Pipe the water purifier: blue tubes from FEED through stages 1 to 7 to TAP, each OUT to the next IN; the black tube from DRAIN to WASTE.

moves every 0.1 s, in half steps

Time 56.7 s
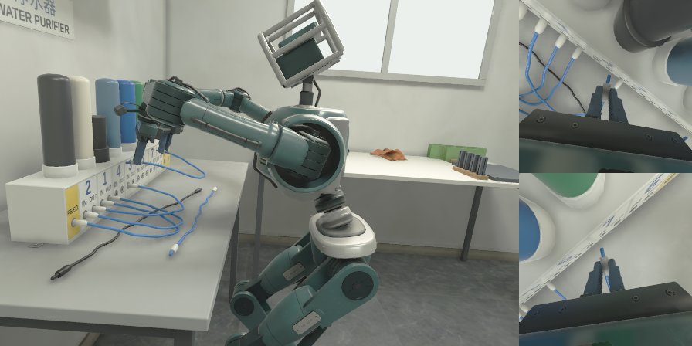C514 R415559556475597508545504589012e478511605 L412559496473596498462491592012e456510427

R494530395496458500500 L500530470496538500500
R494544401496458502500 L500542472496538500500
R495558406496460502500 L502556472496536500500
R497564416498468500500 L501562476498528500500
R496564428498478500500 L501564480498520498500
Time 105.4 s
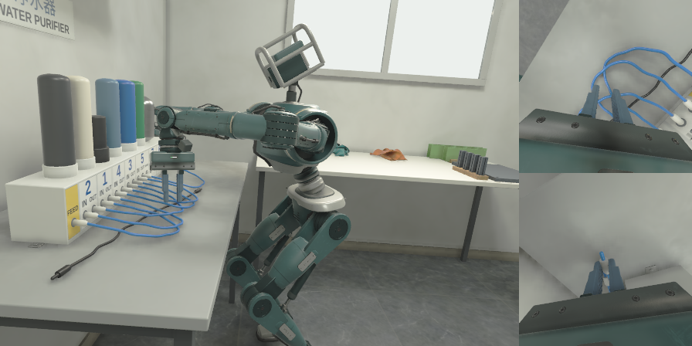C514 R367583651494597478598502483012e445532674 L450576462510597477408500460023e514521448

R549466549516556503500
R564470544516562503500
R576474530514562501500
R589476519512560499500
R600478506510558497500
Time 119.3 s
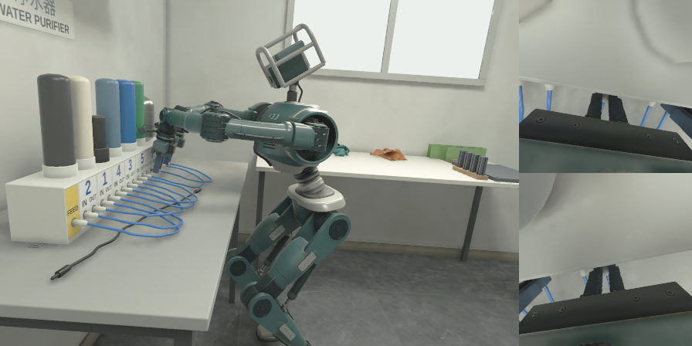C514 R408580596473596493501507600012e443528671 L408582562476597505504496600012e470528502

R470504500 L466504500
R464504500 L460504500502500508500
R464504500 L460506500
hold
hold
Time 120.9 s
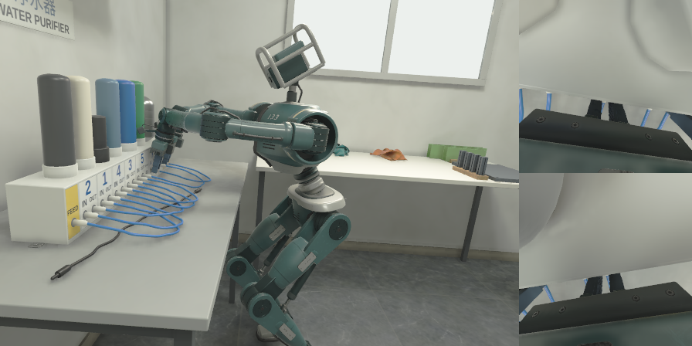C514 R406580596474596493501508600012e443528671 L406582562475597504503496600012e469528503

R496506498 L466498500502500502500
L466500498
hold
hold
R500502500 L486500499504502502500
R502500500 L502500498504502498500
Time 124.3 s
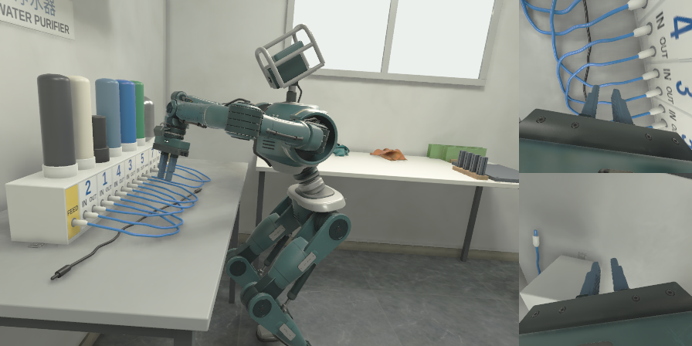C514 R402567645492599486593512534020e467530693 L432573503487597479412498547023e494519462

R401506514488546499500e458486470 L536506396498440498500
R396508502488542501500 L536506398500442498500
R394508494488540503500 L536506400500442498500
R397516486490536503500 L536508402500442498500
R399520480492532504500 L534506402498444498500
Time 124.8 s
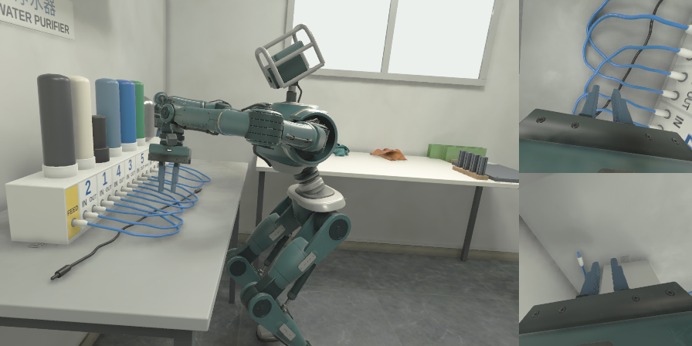C514 R378569647487597479599513497020e453528682 L441575478500597475400499500023e507521452

R413522475496522504500 L531506412498450498500
R427520474496516504500 L526504427500458500500
R447516479498510504500 L519502447500468500500
R467512484500506502500 L512502467500480500500
R484506493500502502500 L505502486
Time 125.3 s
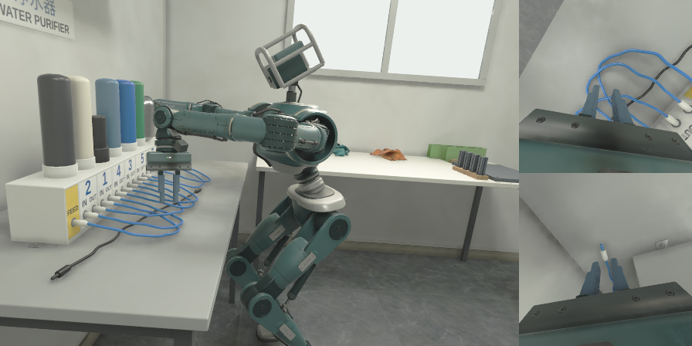C514 R359574642482596478597513479020e442529669 L448576459510597477408500461023e514523448

R494502496 L502500496500498500500e502492500
hold
hold
R496516496
R493532490
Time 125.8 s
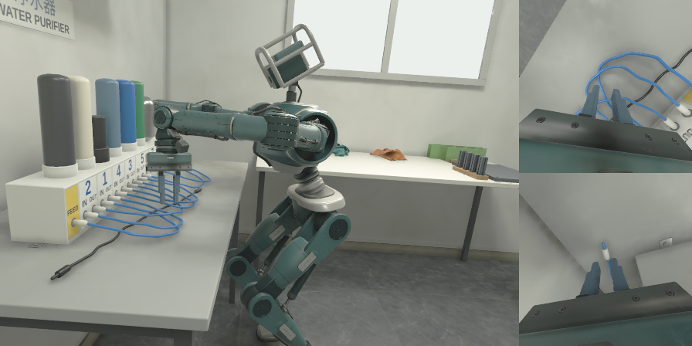C514 R358575641481596478597514479020e441529668 L448576458510597477409500460023e514522448

R491544485
R491546485
R495540490
R494534492
R496524494500498500500
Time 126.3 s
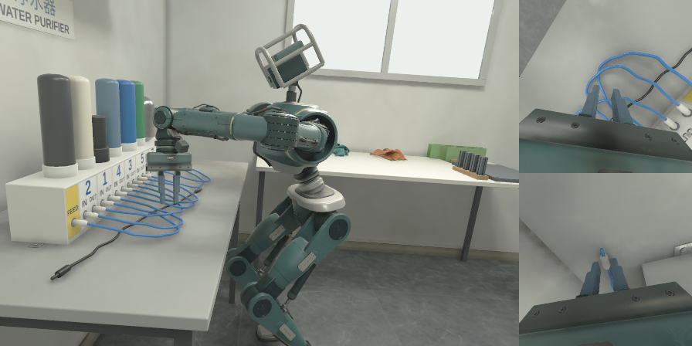C514 R356586638481596478597514479020e439533666 L448576458510597477408500460023e514522448

R496520496
R498510498
hold
R500502500500500500480
hold
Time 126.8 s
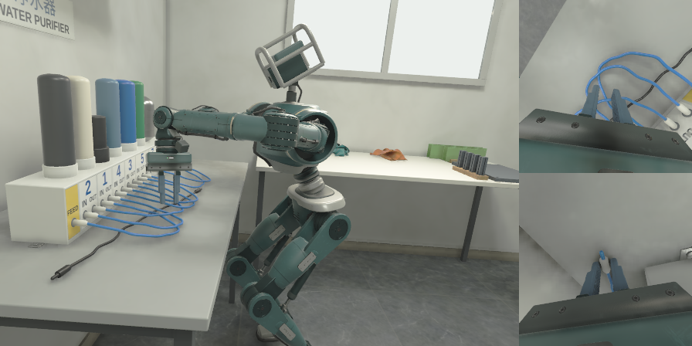C514 R355589638482596478597514480015e439534665 L448576458510597477408500460023e514522448

hold
hold
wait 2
R500494502
R504486508500502500500
R507474524504504500500
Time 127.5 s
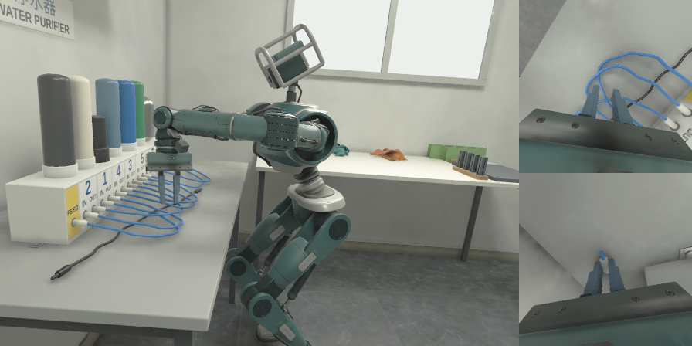C514 R356587638482596478597514480012e439534665 L448576458510597477408500460023e514522448

R514464543506508500500
R527462560510518501500
R540464572512530499500
R560468573514540499500
R576472566514548497500
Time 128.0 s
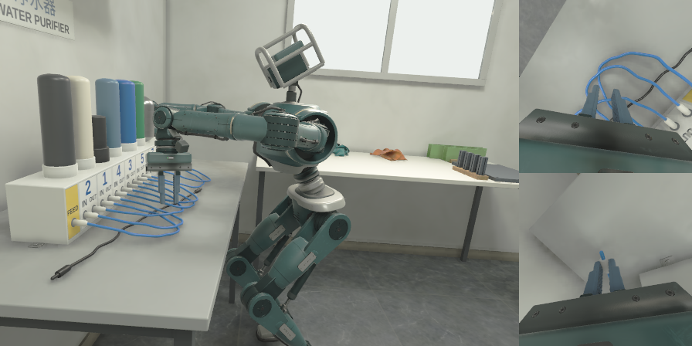C514 R365578654479597491591516461012e449530678 L448576458510597477408500460023e514522448

R589476551512552497500
R598480534510554497500
R605480518508552496500
R610482504506552494500
R609482490504550494500
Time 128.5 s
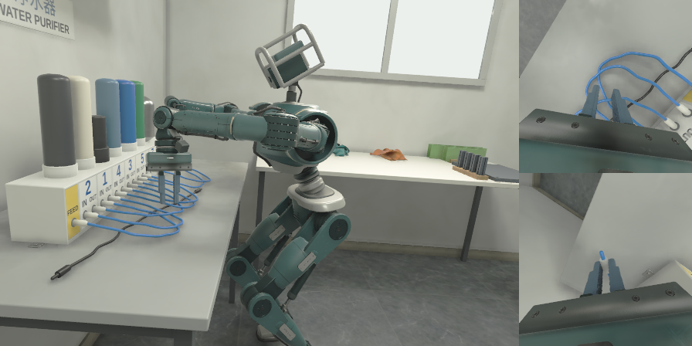C514 R391573662482598509564519425012e466530692 L448576458510597477408500460023e514522448

R607482480506550494500
R600484466504550494500
R591484449502550494500
R584486431502552494500
R577486418502550494500e467482480
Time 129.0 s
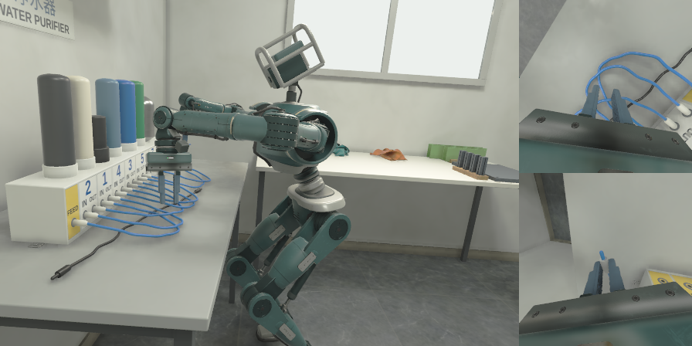C514 R416569651492598519525520405012e470531695 L448576458510597477408500460023e514522448

R573486412502550496500e457478474
R571486410502548496500e450472465
R565490408500544496500e444474457
R560492403500538496500
R556496399500534498500
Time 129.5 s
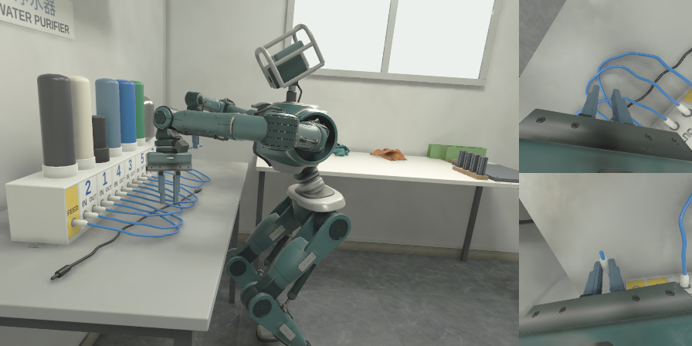C514 R434566628503598521485521403012e457524686 L448576458510597477408500460023e514522448

R552498395500532498500
R550498393500532498500
R550498393500530498500e439466410
R548500395500530500500
R548500395500530500500
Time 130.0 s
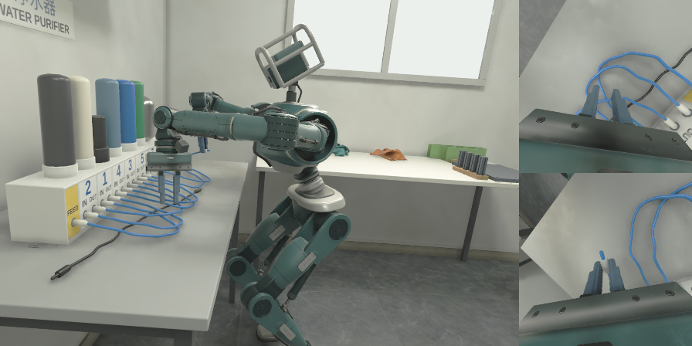C514 R447565600509597521459523412012e440516664 L448576458510597477408500460023e514522448

R548502395498528498500
R546504394498526498500
R544506394500522500500
R544510394500520500500
R544514394498518500500e494484389
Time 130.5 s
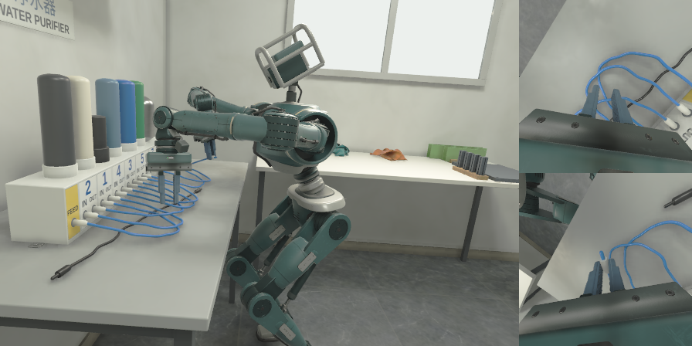C514 R459566573514597519441524423012e432512635 L448576458510597477408500460023e514522448

R544516394498516498500e500492392
R542516396500516498500
R542516396500516500500
R542518396498514500500
R542522396498514500500
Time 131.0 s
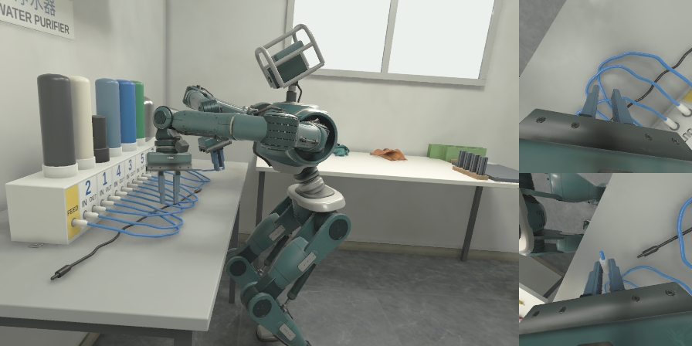C514 R469570548518597517431525432012e435511606 L448576458510597477408500460023e514522448

R540530400500514498500
R537540406500514498500
R531548420500512498500
R524552433498510500500
R515548455498506500500
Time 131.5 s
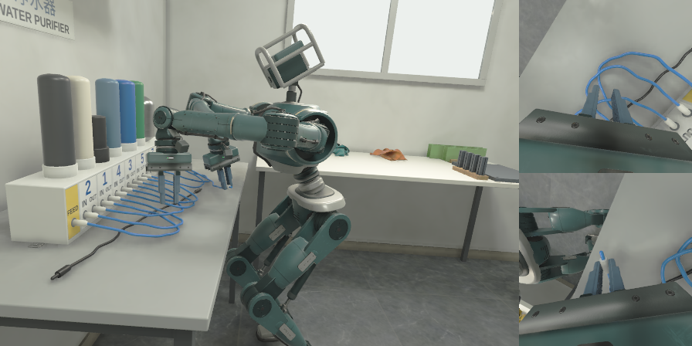C514 R479581523521596516424527441012e443518584 L448576458510597477408500460023e514522448

R510540472
R503526486500502500500
R502516494500500500512
R500508498
hold
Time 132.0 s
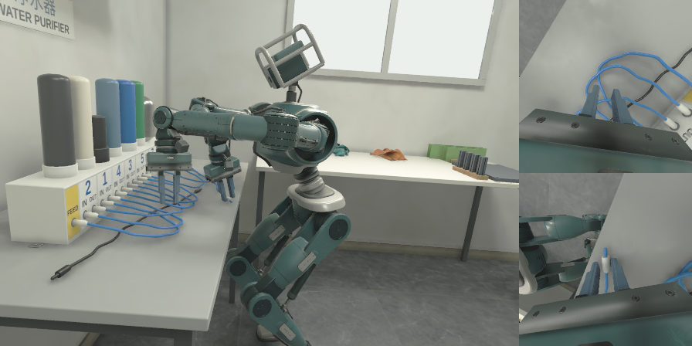C514 R481588519522596515423527442024e445522580 L448576458510597477408500460023e514522448

hold
hold
hold
R498490498
R496478498
R492464502500496500500
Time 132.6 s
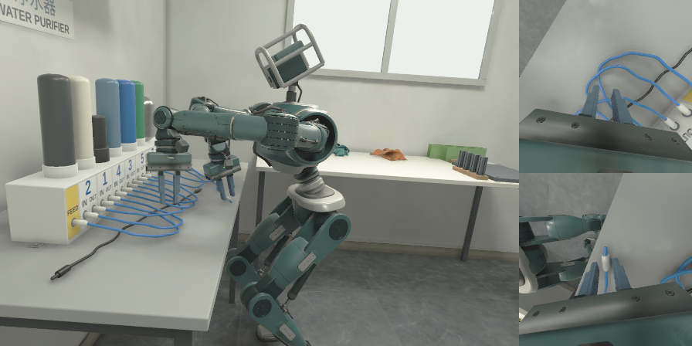C514 R480586518522596515423527442024e445521580 L448576458510597477408500460023e514522448

R487456509498490500500
R482454527496476500500
R477460545496460500497
R473470561496448500500
R472476571494442498500
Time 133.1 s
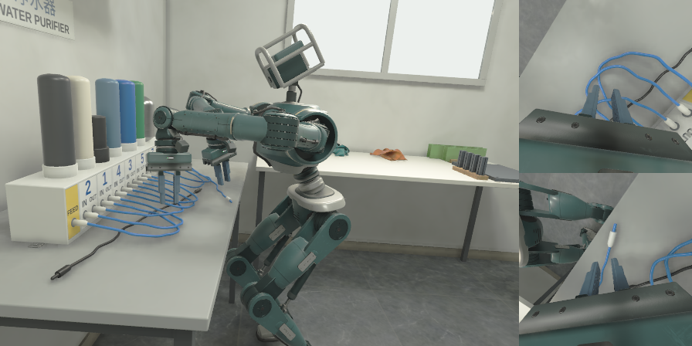C514 R475575527517597517442524422021e441515588 L448576458510597477408500460023e514522448

R470478576494440496500 L502500502
R468480576494438496500 L504500506
R468482574494438496500 L507500514
R468482576496436496500 L511500521
R466484576496436496500 L516502531
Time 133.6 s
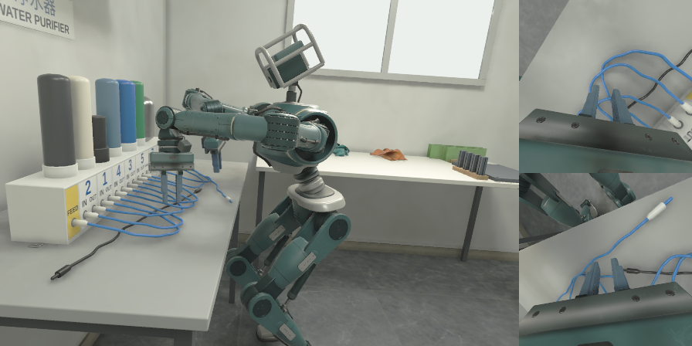C514 R467570547510598518494519402021e434514606 L450576461510597477408500460023e515522448

R466486576496438494500 L522502541
R466490576496438492500 L527502554
R466492576498438492500 L531502562
R464494574498438492500e497500582 L534504568500498498500
R464496576498436492500e503496586 L538504574
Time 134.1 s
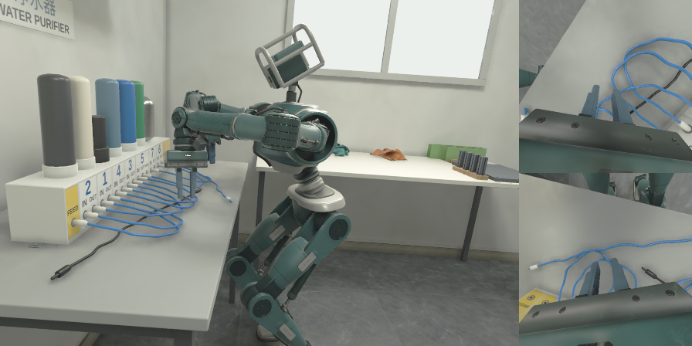C514 R458567568505598519549514414021e431516628 L457577475510597476409500459023e515522448

R464498576500438492500e507500583 L540504576
R464502576500438492500e515492583 L542504578
R462504576502436492500e517500583 L543504583
R464506576502438492500e520514579 L542504580
R462510576502438492500e524520579 L540504578
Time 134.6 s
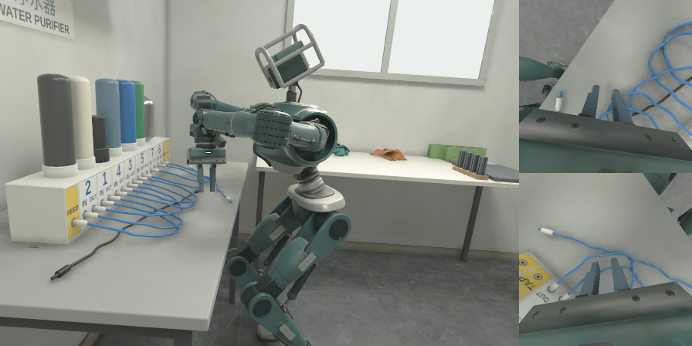C514 R448568588500598520589509454021e434517651 L468578496510596476409499459023e509521451

R462510576504436492500e531504582 L540504574502500498500
R462512578504436492500e538504576 L538504570
R460514576506436492500 L532504564
R458516576506436494500 L527502556
R460518574506438494500 L524502543
